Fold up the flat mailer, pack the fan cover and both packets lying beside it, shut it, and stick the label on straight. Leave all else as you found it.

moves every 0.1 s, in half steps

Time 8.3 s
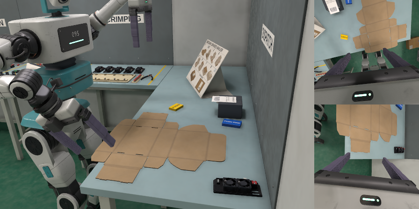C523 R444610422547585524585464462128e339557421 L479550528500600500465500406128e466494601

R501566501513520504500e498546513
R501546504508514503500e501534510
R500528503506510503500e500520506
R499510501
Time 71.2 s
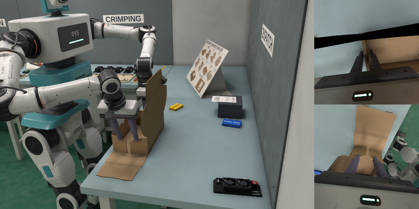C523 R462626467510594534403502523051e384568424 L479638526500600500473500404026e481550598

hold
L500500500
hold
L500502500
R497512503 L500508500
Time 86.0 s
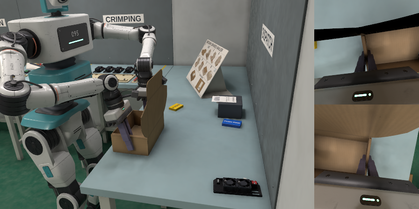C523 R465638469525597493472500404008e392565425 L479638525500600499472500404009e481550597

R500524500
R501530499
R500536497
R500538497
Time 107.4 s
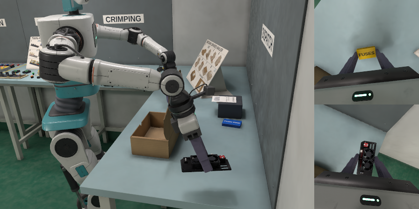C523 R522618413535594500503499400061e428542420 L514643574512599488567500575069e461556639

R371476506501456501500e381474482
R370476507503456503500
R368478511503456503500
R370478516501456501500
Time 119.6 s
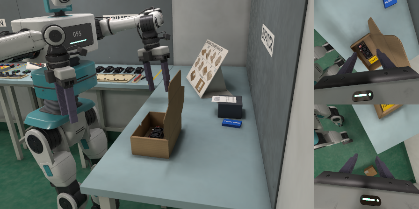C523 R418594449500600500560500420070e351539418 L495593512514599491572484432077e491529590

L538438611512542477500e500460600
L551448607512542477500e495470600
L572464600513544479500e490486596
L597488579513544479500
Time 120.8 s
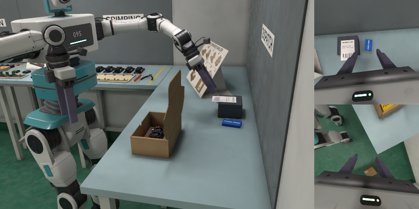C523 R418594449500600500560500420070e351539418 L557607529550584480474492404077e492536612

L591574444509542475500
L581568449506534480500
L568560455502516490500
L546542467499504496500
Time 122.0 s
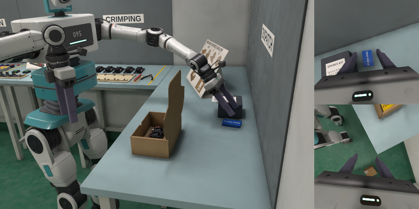C523 R418594449500600500560500420070e351539418 L575629519556579474457500410077e491552591

L501570504500494500500
L500560503
L500546500
L501528501
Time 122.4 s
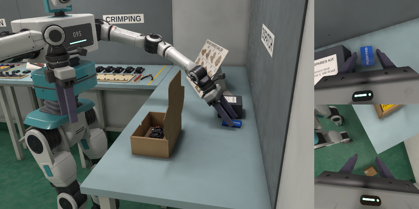C523 R418594449500600500560500420070e351539418 L575641519556579475459500409077e489560586

L500514503
hold
hold
L500502503500498500469
hold
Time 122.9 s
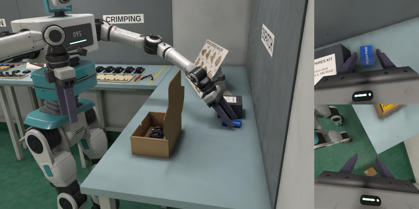C523 R418594449500600500560500420070e351539418 L575641519556579476459501409077e488561585

L501502501
L501500501497500500500
hold
hold
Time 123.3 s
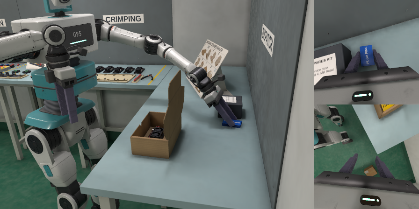C523 R418594449500600500560500420070e351539418 L575641519556579475460500409049e488561586

hold
hold
L500500500
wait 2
L500468500
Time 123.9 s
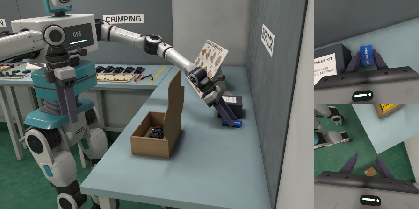C523 R418594449500600500560500420070e351539418 L575641519556579475460500409049e488561586

L499434501
L484410510
L464406518
L442422532
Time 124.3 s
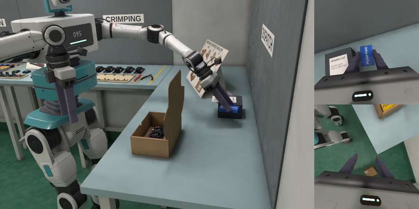C523 R418594449500600500560500420070e351539418 L570622522557578475460500409049e492549597

L423442544501498501500
L410450551501496501500
L402450554500496503500
L398450558500496503500
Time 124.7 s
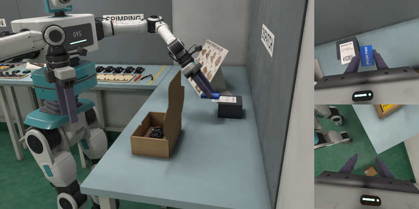C523 R418594449500600500560500420070e351539418 L550610533557578476462500408049e491540617

L398450558501496501500
L396452557501496501500
L395454553501496501500e475476563
L388460540501496501500e481476541
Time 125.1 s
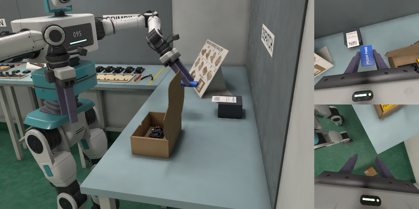C523 R418594449500600500560500420070e351539418 L527599545558578478465500407049e486534633

L382466523501494501500
L387484490501494501500
L393504454501496501500
L410524423501496501500
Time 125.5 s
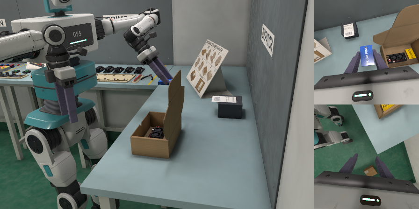C523 R418594449500600500560500420070e351539418 L503597540559578480468500405049e488531627

L430538403
L452546393499496501500
L466550388499496501500
L476552389
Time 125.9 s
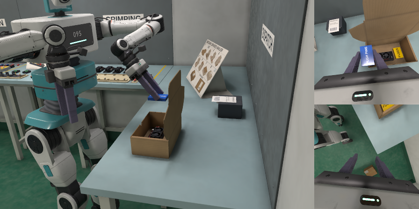C523 R418594449500600500560500420070e351539418 L493607517559579483472501404049e492537594

L483552394499500499500
L488546408
L494536425
L498522452
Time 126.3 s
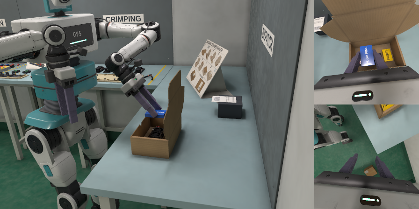C523 R418594449500600500560500420070e351539418 L490616498560578483472501404049e487544574

hold
L501502499
L501500501499500501500
hold
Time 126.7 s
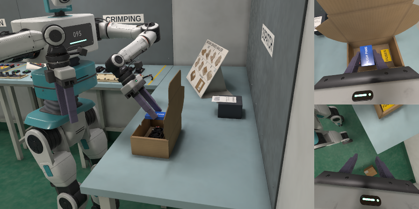C523 R418594449500600500560500420070e351539418 L490617497559579482472500404049e486545572

L500518500
L499542501
L499554501
L500554500
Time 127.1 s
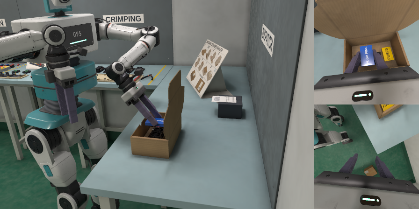C523 R418594449500600500560500420070e351539418 L490626497559579482472500404049e486549572

L500544500
L500536500
L500526500
L500518500
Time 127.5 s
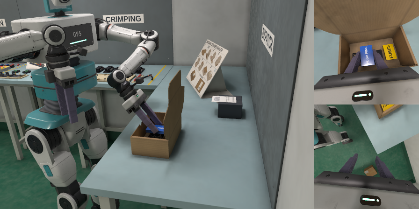C523 R418594449500600500560500420070e351539418 L490633497559579482472500404049e485553571

L500512500
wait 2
R500500500500500500470 L500502500500500500510
L500502500500500500509
hold
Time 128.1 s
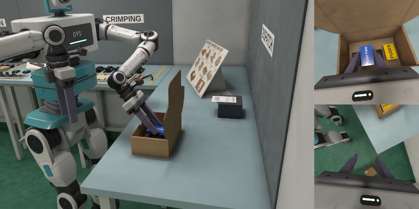C523 R418594449500600500560500420070e351539418 L490634497559579482472500404049e484554570

hold
hold
hold
R511496500500498500500 L500488503500496503500
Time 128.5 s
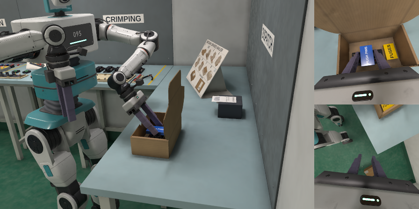C523 R418594449500600500560500420040e351539418 L490635497559579482472500404058e484554570

R548482501500492500500 L501456510496488510500
R586470502500482500500 L505424523491476517500
R613468504500472500500 L511412545486458528500
R626470503500468500500 L512414564480446537500
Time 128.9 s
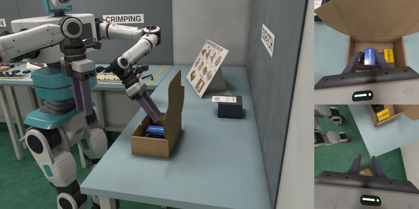C523 R435589449500600500570501429040e369537417 L491620503551585487491491401058e488548578

R630474501499466499500e617482525 L515422575478442541500
R631482503499464499500e614478537 L518430584478442541500
R633490501499464499500 L520436589478442541500
R633498501499464499500 L522442594478442541500
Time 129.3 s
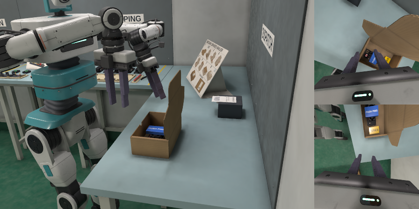C523 R464584450499600501587502450040e395533426 L495604520528595489539478410058e492544601

R633506501499464496500 L523446595478442541500
R626514500499468496500 L530448591478442541500
R609518500497480497500 L543452581480444542500
R586518499497490497500 L555462561481444541500
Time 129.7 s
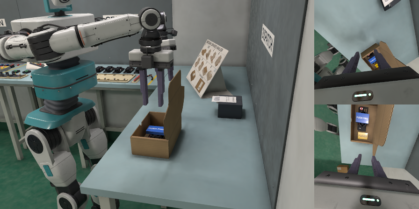C523 R491587450499600501596502470040e418532443 L502592540504598479579484440058e489543627

R548510498 L571484512480444539500
R516504496 L581508465481450535500
L569524441490472518500
L547528440
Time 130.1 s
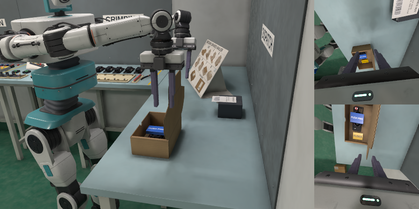C523 R497588450500600500596500472040e423532449 L517592537489593465596501471058e489546624

L523518463501498499500
L507506487
hold
hold
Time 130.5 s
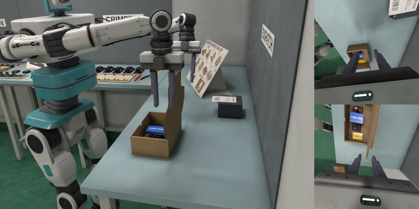C523 R497588450500600500596500472040e423532449 L520594532490593466596501472058e490547619

R503528497 L499532487499502499482
R504552496 L497560475
R503556497 L496566473
R500542500 L496552479
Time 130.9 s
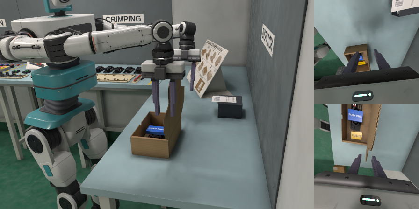C523 R497597450500600500596500472040e423536448 L520604528489593466596500471048e491551616

R500528500 L496536487
R500516500 L497520491
R500508500 L499510496
hold
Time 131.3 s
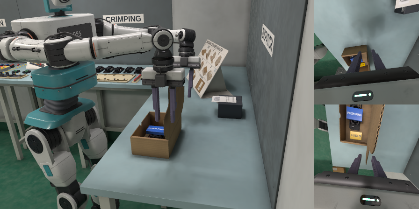C523 R497601450500600500596500472040e422539448 L519610526490593465596500471040e490553615

R500500500
hold
hold
hold
R500500500500500500460 L500500500500500500460
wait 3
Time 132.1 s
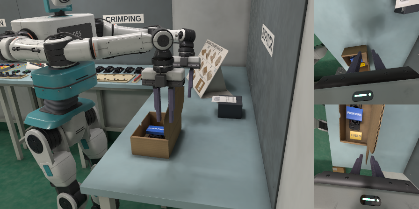C523 R497601450500600500596500472020e422539448 L519610526490593465596500472040e490553615

hold
hold
hold
hold
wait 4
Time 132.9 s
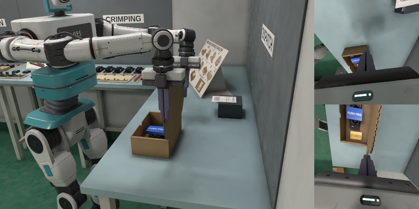C523 R497601450500600500596500472002e422539448 L519610526490593465596500471002e490553615

R503500500
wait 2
L500500500
hold
R499500501500504500500 L499500501500496500500e501492504
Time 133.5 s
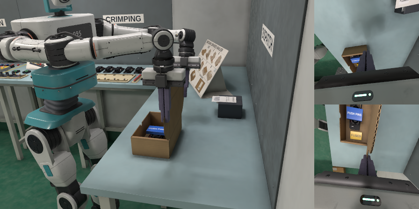C523 R497601450500600500596500472002e423539448 L519610526490593465596500471002e490553615

R493500504500520500500 L489500503500480500500
R487500507500540500500 L479500504500460500500
R481500513500560500500 L467500501500438500500
R477500517500576500500 L459500498501424501500
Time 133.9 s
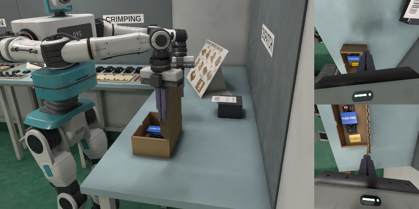C523 R495601451500600500584500446002e420539445 L515610527501593464600499501002e489552621

R479500521500584500500 L456500490501418501500e499506501
R481500524501586501500 L458500483501416501500e505510473
R484500527501588499500 L458502477500414500500
R486502531500588494500 L461504471499412496500
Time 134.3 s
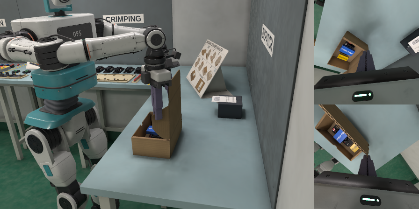C523 R491601456500600499534499406002e417539441 L506610523523593471579500561002e490554618

R487504532500588492500 L465506467497412494500
R487506532502584484500 L468510464493416490500
R487510530500576477500 L472516469489426483500
R483516522499552467500 L475520480485450473500e492518432
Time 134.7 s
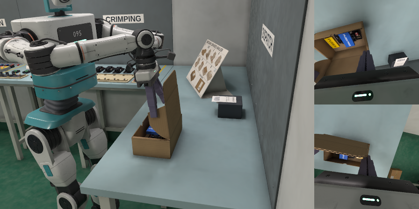C523 R488603463511599496473499404002e411541436 L499612516545588487528500596002e490559597

R476520515495528460500 L480526491483474466500e495502458
R470526510492512457500 L483532500486490460500e496492462
R470530510489504457500 L486532503488496459500e496494462
R477526508489500466500 L490528504489498466500e493494459
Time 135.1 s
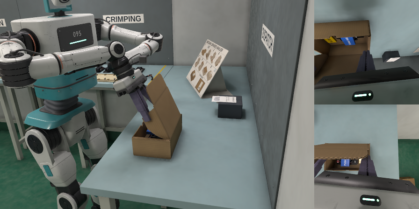C523 R482608466542590488462505408002e396547426 L495618515571568484518505598002e489558587

R484518507493500476500 L494522503492498477500e493494465
R491512503497500486500 L499514501494500486500e495494474
R494508503499500493500 L499510501497500491500e496494482
R499504501
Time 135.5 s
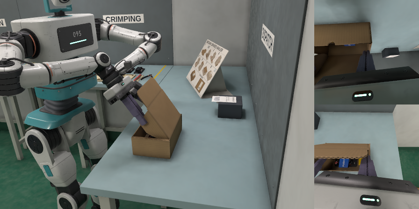C523 R479611467555582484463507408002e390551424 L494621516580557481519506598002e488557581

hold
hold
R499502501500500503540
R499502501501500501540
R500500500501500501540
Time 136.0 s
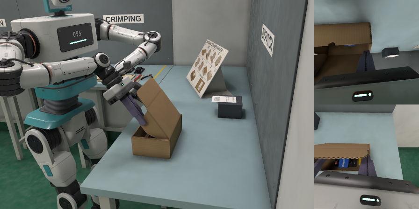C523 R479611467555582484463507408002e390551424 L494621516580556481519506598002e488557581

R500500500500500503540
R501500501499500501540
R501500501500500500527
R500500500
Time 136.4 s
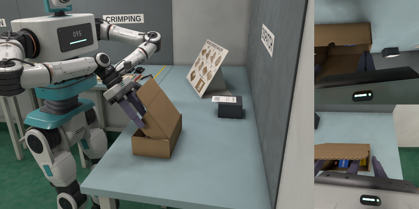C523 R479611467554582484463507407054e391551424 L494621516580556481519506598002e488557580

hold
R499498499
R499488499500498500500
R493478499501496501500
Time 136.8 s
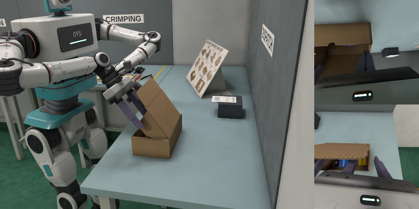C523 R479610467555582484463507407060e390550423 L494621516580556481519506598002e488557580

R484472501
R479472496
R478482460
R477488428497494503500
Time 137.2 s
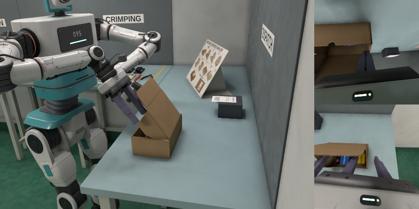C523 R475604463554583485464507407060e384548421 L494621516580556481519507598002e488557580

R478476429493468513500 L500502503503504500500e504486501
R485456448487442521500 L503502506507510499500e506476503
R499438470483426525500 L501502507508512500500e506472503
R511432486480418528500 L501502507508512500500
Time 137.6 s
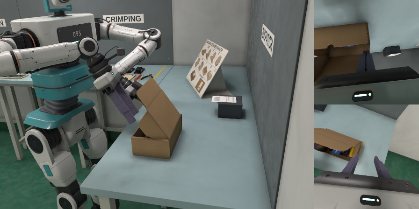C523 R472596451546589497501496400060e375540418 L494621517580556478525502597002e488552581

R518432502481416530500 L501504507507512499500e504478504
R523432512481414530500 L503504506507512499500
R524438521481414530500 L501502504
R528446531480416528500
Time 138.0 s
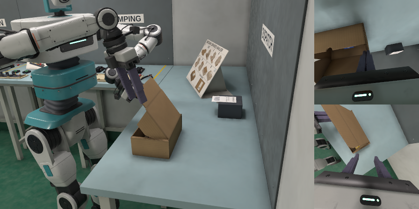C523 R476581453523597507563491423060e392531424 L495621518579556475532497595002e489549582

R531460546480416528500 L500502500501500501500
R532474558481422527500
R539494574487446518500
R540512581491470508500
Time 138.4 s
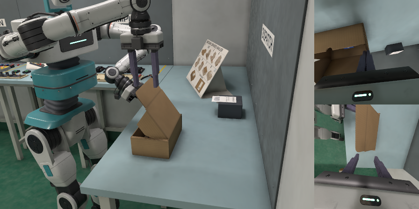C523 R484574466501600502595499468060e414525441 L495621518579556475532497595002e489549581

R532536564494486503500
R519550540
R508546517e506514503
R499532504
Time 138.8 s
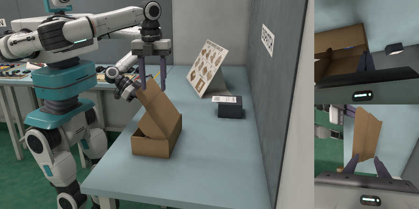C523 R488583476500600499597500474060e420527447 L495621518579556475532497595002e489549582

R489520503
R480520505
R476524507
R476532507501500501500
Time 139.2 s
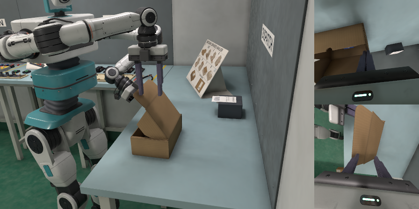C523 R485588477501600499596499474060e418529444 L495621518579556475532497595002e489549581

R480542505
R486548503
R492548500
R500546497
